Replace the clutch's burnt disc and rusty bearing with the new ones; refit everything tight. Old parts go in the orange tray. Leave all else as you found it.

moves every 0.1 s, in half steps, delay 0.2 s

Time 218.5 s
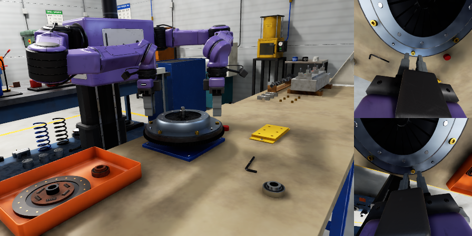C516 R472562480500600500483500402022e419509414 L532562469500600500517500598022e547495551

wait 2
R505478497500508500504 L501480506
R512454492500520500500 L506464515
R523430484500536500500e511444496 L513460533e510484536
R534422477500548500500e511436498 L521468556e512490559
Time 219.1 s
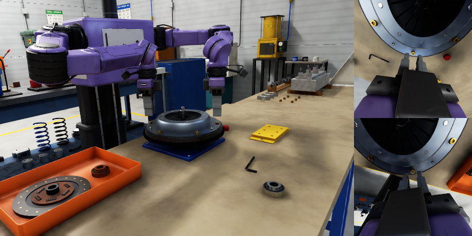C516 R472562480500600500482500402026e419508414 L532562469500600500517500598022e547495551

R550442466500558500500e512450500 L532472585e518490586
R568468455500564500500e515466505 L543468607e514486608
R585492441500574500500e521480508 L546464623e507484625
R594498433500584500500e527482511 L549462630e498488635
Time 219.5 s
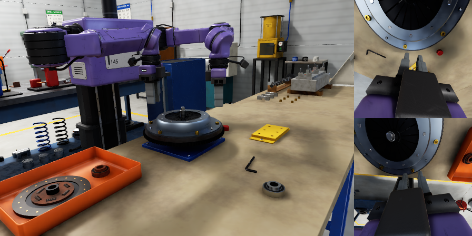C516 R479549475500600500451500413026e422497414 L537554481500600499517501598022e550491566

R601504428500590500500e535488512 L549462632e487494638
R602512426500592500500e539490519 L549462632e476500634
R604526426498592500500e545500522 L549462632
R604536426498592498500e550504527 L549462630
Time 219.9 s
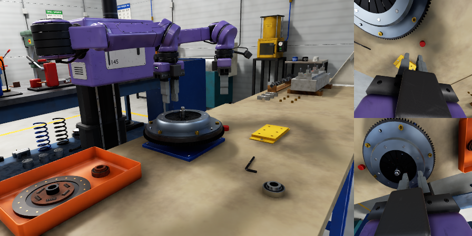C516 R494548464500600501418500443026e426495415 L544548501500600499517501598022e549490585

R602546426498592498500e556510532 L546464623
R600552425498592498500e557516538 L542468611
R592552432498586498500e563520545 L531476582
R583548439498576498500e561522549 L521482554
